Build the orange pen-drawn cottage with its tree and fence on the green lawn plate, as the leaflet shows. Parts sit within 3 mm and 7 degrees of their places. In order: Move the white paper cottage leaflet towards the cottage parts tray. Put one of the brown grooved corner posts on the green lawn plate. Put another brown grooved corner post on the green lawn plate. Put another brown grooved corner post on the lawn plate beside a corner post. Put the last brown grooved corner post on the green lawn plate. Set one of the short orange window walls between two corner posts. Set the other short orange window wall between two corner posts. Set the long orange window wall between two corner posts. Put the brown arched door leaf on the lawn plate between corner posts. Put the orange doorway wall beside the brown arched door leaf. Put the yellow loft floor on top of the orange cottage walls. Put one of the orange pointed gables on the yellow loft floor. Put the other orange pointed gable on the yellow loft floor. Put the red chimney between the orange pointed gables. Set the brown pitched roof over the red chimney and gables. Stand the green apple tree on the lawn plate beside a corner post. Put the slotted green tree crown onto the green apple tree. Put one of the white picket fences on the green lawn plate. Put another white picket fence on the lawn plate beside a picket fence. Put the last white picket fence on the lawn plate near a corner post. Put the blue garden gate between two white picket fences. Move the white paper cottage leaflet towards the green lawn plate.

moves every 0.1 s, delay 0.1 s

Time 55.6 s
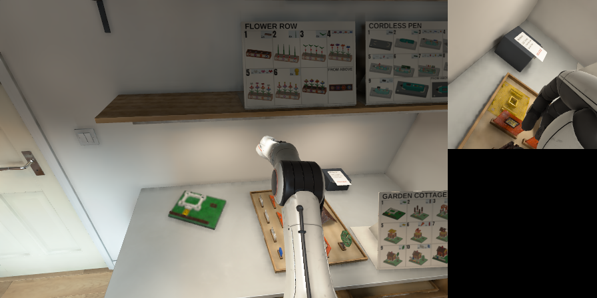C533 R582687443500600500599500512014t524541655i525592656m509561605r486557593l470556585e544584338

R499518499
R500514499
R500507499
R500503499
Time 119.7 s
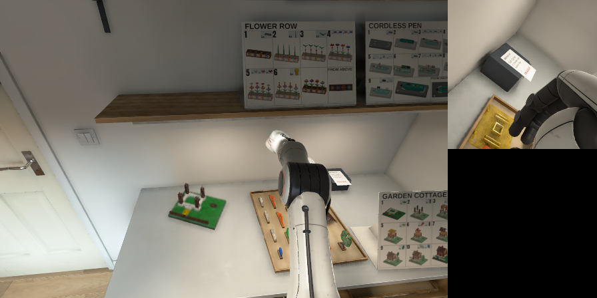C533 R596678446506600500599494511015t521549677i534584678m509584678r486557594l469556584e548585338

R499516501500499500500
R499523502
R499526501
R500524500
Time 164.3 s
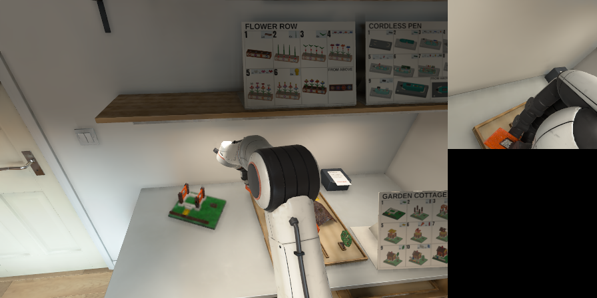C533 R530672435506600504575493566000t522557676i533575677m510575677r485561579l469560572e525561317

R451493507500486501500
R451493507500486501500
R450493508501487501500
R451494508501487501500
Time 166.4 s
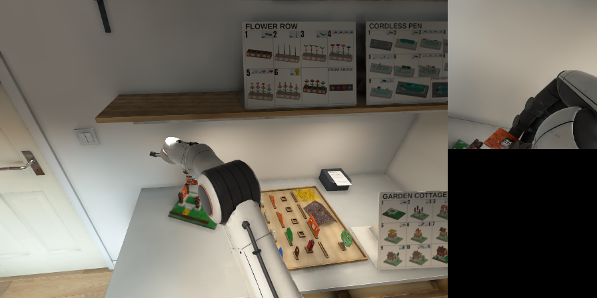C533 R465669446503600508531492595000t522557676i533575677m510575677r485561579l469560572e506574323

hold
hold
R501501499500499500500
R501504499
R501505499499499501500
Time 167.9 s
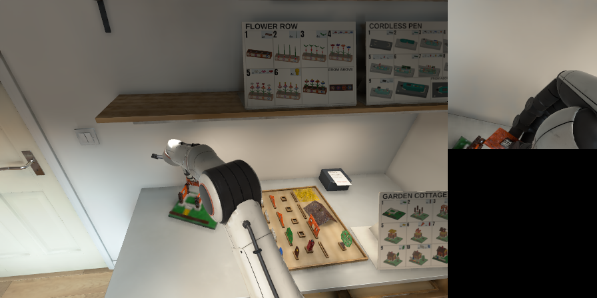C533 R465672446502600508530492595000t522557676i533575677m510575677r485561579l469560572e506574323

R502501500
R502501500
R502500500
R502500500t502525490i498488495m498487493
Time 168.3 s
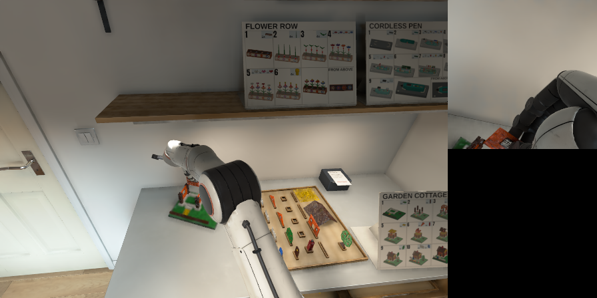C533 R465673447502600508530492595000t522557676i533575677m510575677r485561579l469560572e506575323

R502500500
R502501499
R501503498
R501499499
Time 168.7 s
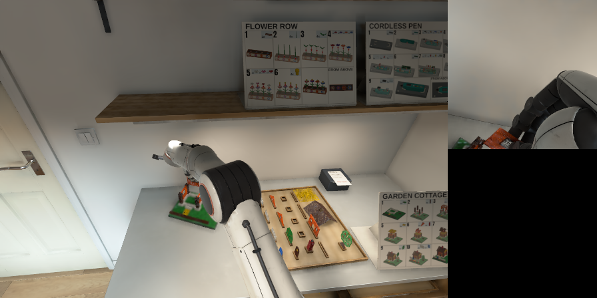C533 R466673447502600508530492595000t522557676i534575677m509575677r485561579l469560572e506575324

hold
R501499499
hold
hold
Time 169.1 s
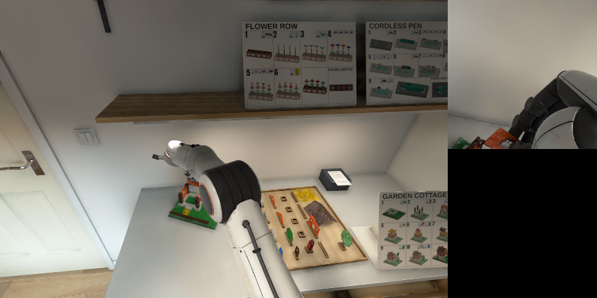C533 R466673447502600508530492595000t522557676i534575677m509575677r485561579l469560572e506575324

hold
R501497499
R501495499
R501494499
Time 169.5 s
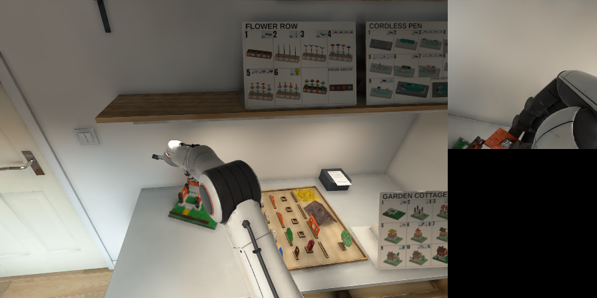C533 R466672447502600508530492595000t522557676i534575677m509575677r485561579l469560572e506574323

R501494499
hold
hold
hold
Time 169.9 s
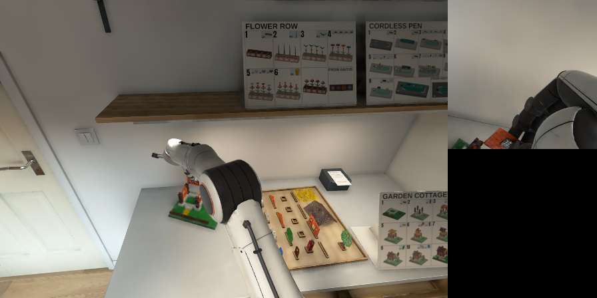C533 R466671447502600508530492595000t522557676i534575677m509575677r485561579l469560572e506574323

R500499498
R499499497500500501500
R499499497
R500499498500500501500
R500499498
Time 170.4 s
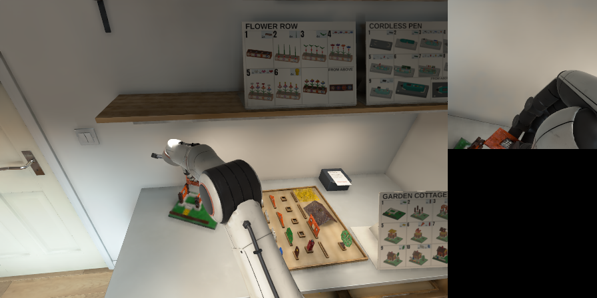C533 R465671446501600508530492595000t522557676i534575677m509575677r485561579l469560572e506574323

hold
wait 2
R502500499
hold
R502501499
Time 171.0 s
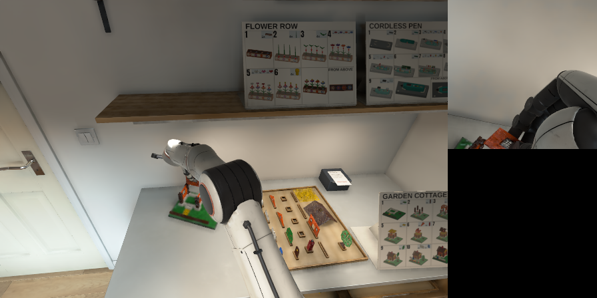C533 R465672446501600507530493595000t522557676i534575677m509575677r485561579l469560572e506574323

R502501500
R502502500
R502501500
hold
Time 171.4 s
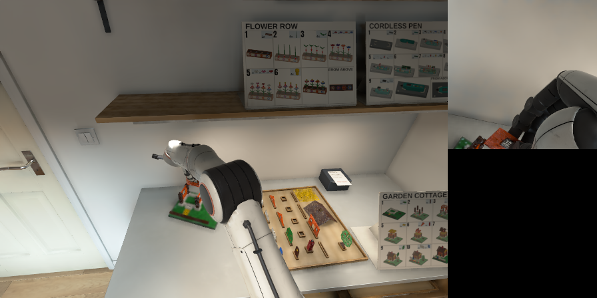C533 R465673446501600507530493595000t522557676i534575677m509575677r485561579l469560572e506574323

R502500500
R502500500
R502501500
R501501499
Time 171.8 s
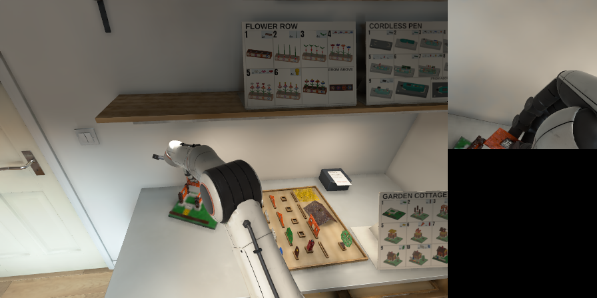C533 R466673447501600507530493595000t522557676i534575677m509575677r485561579l469560572e506574323

R500503498
R500504498
R501504499
R501504499
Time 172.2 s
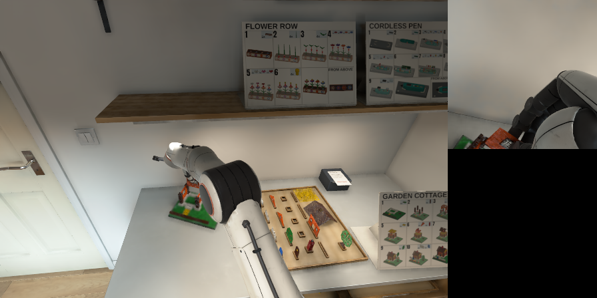C533 R465675446501600507530493595000t522557676i534575677m509575677r485561579l469560572e506575324

R501504499
R501504499
R501504499
R501504499
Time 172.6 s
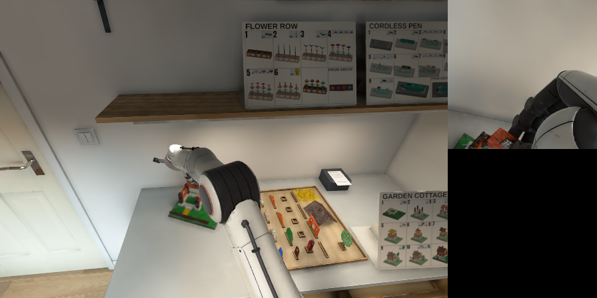C533 R465678446501600507530493595000t522557676i534575677m509575677r485561579l469560572e506576324

R501503499
R501503499i497487495m499488494
R501504499
R501505499
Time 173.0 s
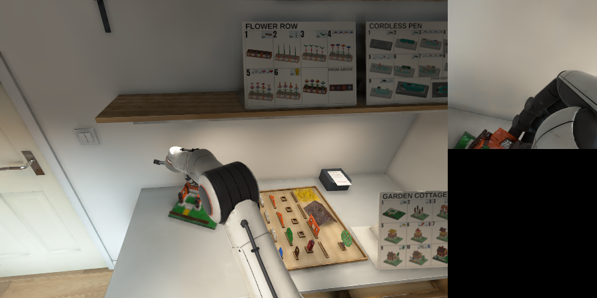C533 R465680446501600507530493595000t522557676i534575678m508575677r485561579l469560572e505577325

R501505499
R501504499
R501504499
R501504499
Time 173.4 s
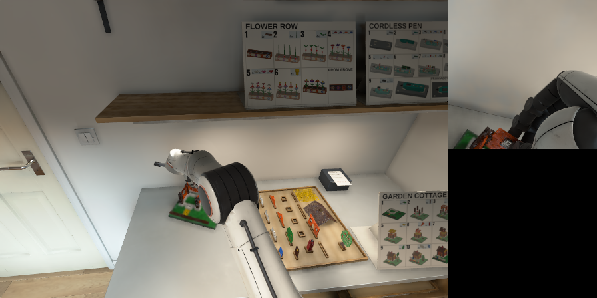C533 R465683446501600507530493595000t522557676i534575678m508575677r485561579l469560572e505578325

R501504499
R501503499
R501503499
R501504499
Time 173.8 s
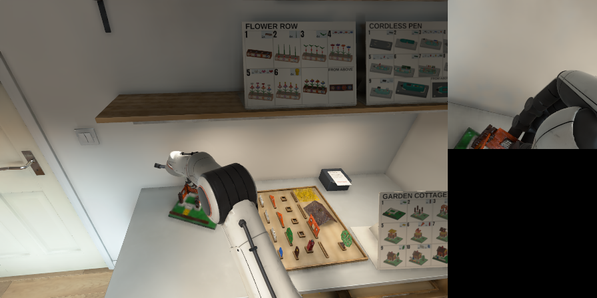C533 R465684446501600507530493595000t522557676i534575678m508575677r485561579l469560572e505578326

R501505499
R501504499
R501504499
R501504499
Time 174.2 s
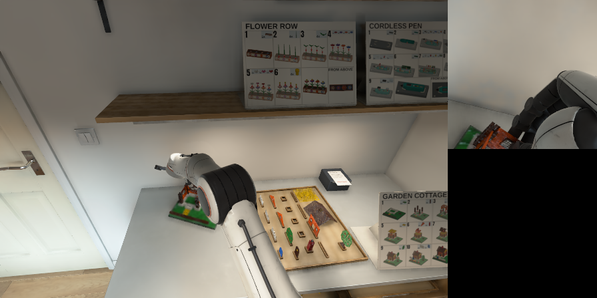C533 R465687446501600508530493595000t522557676i534575678m508575677r485561579l469560572e505579327

R501505499
R501503499
hold
R501499499
hold
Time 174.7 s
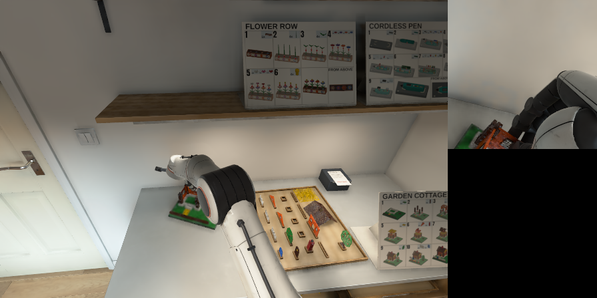C533 R465689446501600508530493595000t522557676i534575678m508575677r485561579l469560572e504580327

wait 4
Rt501514495i498493497m500493497
Rt500501500i500499500m500499500
Rt500499500i500501500m500501500
Rt500499500i500502500m500502500
Rt500499499m500502499
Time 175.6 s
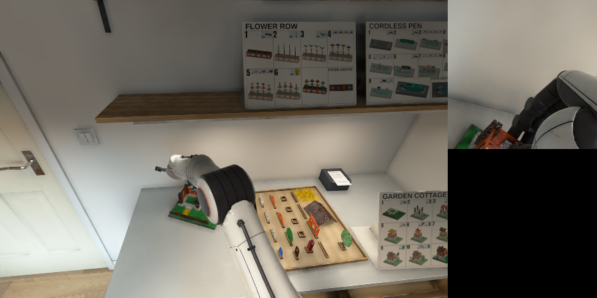C533 R465688446501600508530493595001t522555676i534577678m509576678r485561579l469560572e504580327

Rt500498500i500503500m500503500
Rt500494500i500506500m500506500r500498503l500499502
Ri500506500r500497509l501497507
Rm500504500r500499507l501498505
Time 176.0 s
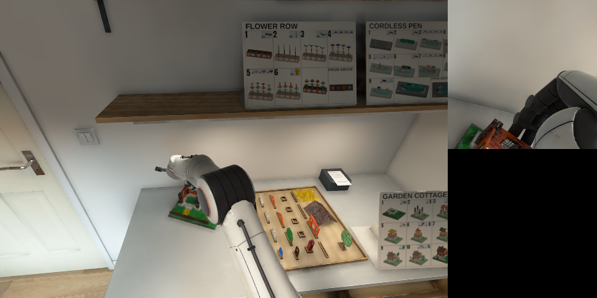C533 R465689446501600507530493595012t521550676i534583678m509582677r486558583l469558575e504580327

Rr500499504l501498507
R501496499r500500503l500500504
R501493499t500500501l500500502
R501486499r500500503l501500502
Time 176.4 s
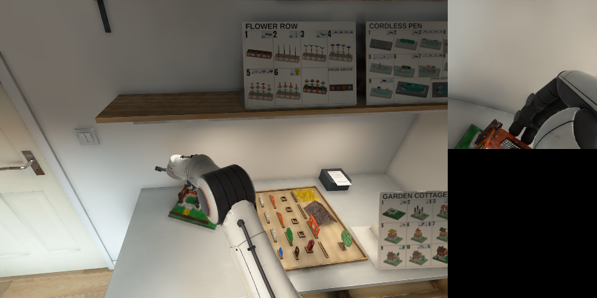C533 R465688446501600508530493595014t522548676i534584678m509584677r486558589l469557581e504580327

R502479499r500500503
R505477496500501500500r500500503
R512479491501503500500r500500503l500499502
R521486484501506499500r500499502
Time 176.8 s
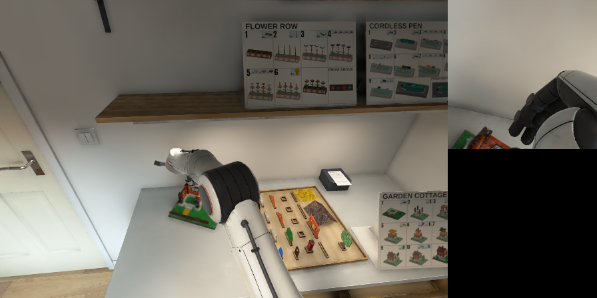C533 R468679445501600508532492594014t522549677i534584678m509584677r486558593l469556583e506574323

R530492477501510499500l501499501
R537497471500513499500
R541500469500515498500
R542501468501516497500
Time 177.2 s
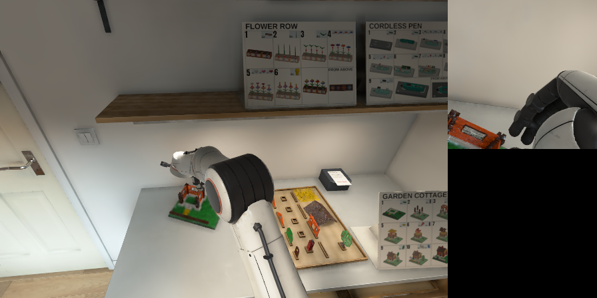C533 R482677433504599510548490587014t522549677i534584678m509584677r486557594l470555585e511565316

R542501467501517497500
R541501468500518497500
R541501469500519497500
R540501470501519497500
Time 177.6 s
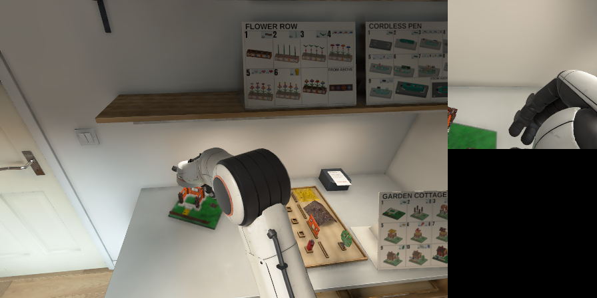C533 R498677421508599511566487573014t522549677i534584678m509584677r486557594l470555585e514560312

R539501471501519497500
R538501472500519497500
R537501473500518497500
R538502471500519497500
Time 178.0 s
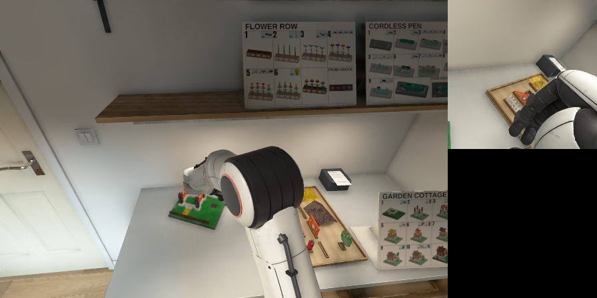C533 R515678409514599510584483552014t522549677i534584678m509584677r486557594l470555585e517557308

R538501471500519497500
R538501471501519497500
R539501471501519497500
R539501471500518497500
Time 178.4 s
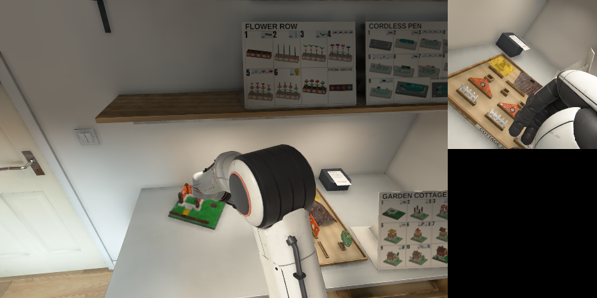C533 R531678397520598508594479527014t522549677i534584678m509584677r486557594l470555585e520555307

R541501469500519497500
R541501469501519497500
R542501468501518497500
R543501469501517498500
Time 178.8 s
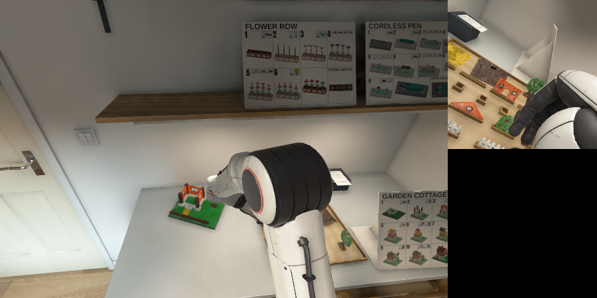C533 R549679384524597503597476500014t522549677i534584678m509584677r486557594l470555585e524553306

R542501469501515498500
R537501472500513498500
R530500477500510498500
R522500483500507498500
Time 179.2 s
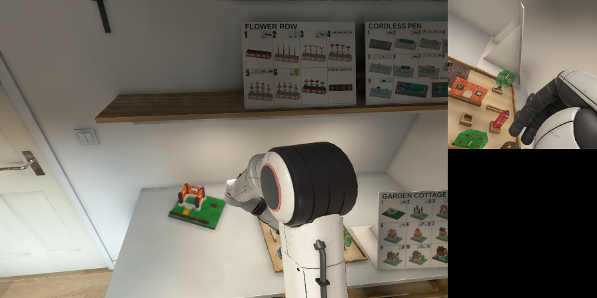C533 R565679371526597500594474479014t522549677i534584678m509584677r486557594l470555585e530551304

R515500489500504498500
R508500494499502499500
R503500497
hold
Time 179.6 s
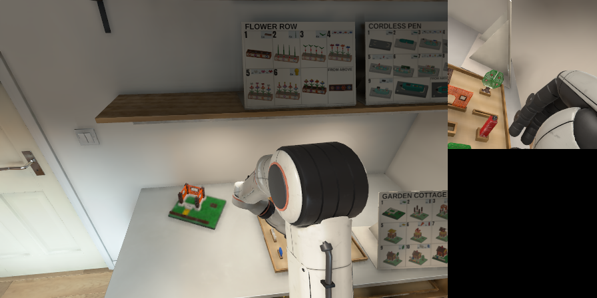C533 R571679367527596498593473475014t522549677i534584678m509584677r486557594l470555585e533550303

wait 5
R500500499
hold
hold
hold
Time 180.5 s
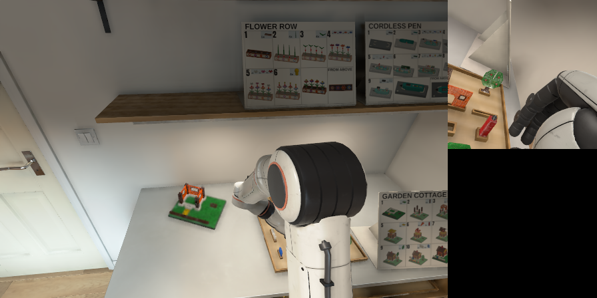C533 R571679367528596498593473475014t522549677i534584678m509584677r486557594l470555585e532551303

Rt502518496i498507500m498487493r500494498l502496499
hold
Ri497507500m499487493r500494498l502496499
Ri497508500m500488492r501496501l502498501
Ri498508500m500488492l502498502
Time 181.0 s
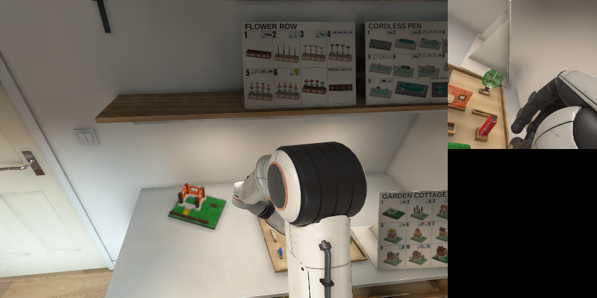C533 R571679367528596498593473475000t524564674i531591678m507572671r486551592l471551583e532551303

Ri499509500m501488491r500497502
Ri500510500m501489491
Ri500509500m502489491r500499501l501500501
Rm501490490
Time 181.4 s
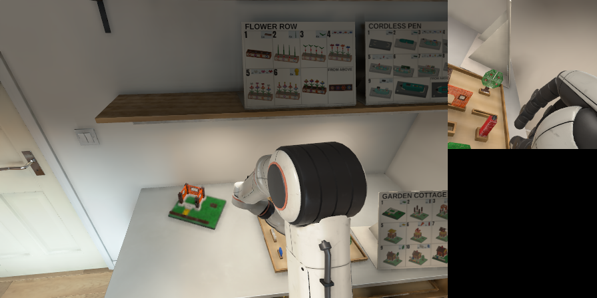C533 R571679367528596498593473475000t525565673i529604678m507559662r487547595l472549585e532551303

Rm500490490
Rm500490490
Rm500491490
R500500500m500491489
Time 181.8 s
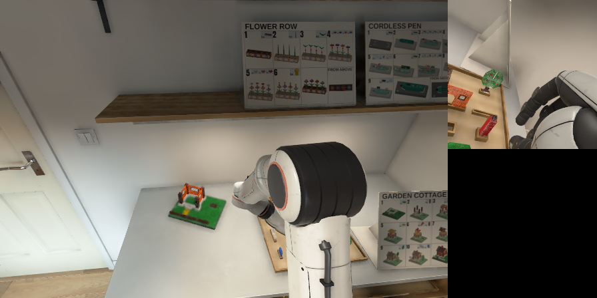C533 R571679367528596498593473475000t525565673i529608678m507551654r487547596l472549586e532551303

R500503500m500491489
R501508499
R501517499m500491489
R501525499
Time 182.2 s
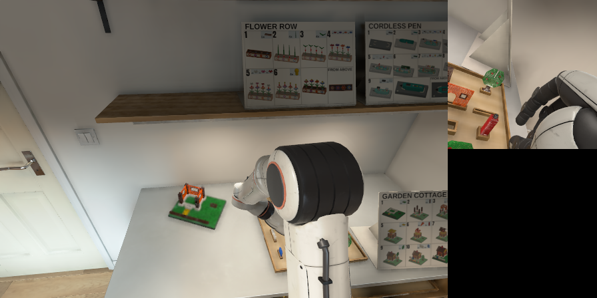C533 R571682367528596498593473475000t526565673i529608678m507549651r487547596l472549586e532552306

R501527499
R501526499m501493491
R501519500
R501511499
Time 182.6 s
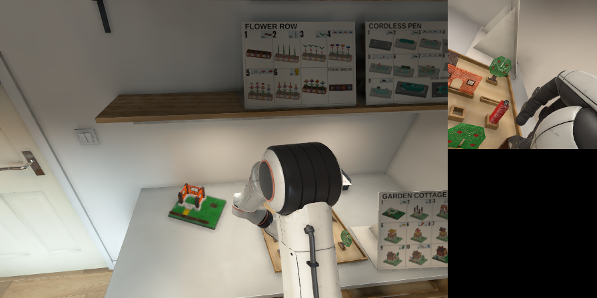C533 R571693367528596498593472475000t526565673i529608678m507547649r487547596l472549586e531556313

R500504499m500494491
hold
hold
Rm500494491
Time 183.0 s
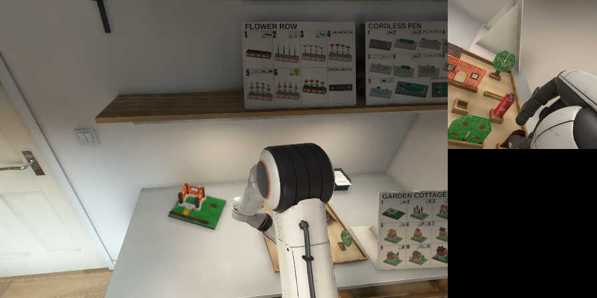C533 R571696367528596498593473475000t527565673i529608678m507546646r487547596l472549586e531558315

Rt498507497i500491500
Ri503493501m500495492
Ri502487498m500496492
Ri501486497m500496492
Ri499487497m501496492
